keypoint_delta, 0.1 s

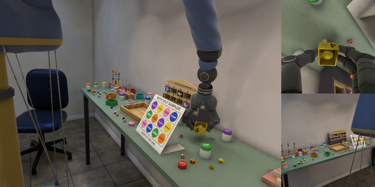R 296 369 835, 8 97 22, -92 -1 39, 48, tips 0 -36 176, 15 35 178, -15 35 178. Base. Camera 442, 1 26 97, 100 -4 0

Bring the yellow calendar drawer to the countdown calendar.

R491476516486500508514499499t500513497i500490498m500489498 B500500500
